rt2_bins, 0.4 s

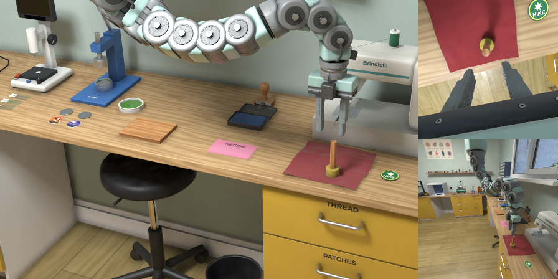R 643 213 152, 0 0 -100, 100 -4 0, 45. Camera 1068 -1290 996, -40 78 -49, 90 43 -5

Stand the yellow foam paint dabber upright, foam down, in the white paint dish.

0 129 135 117 128 128 128 150
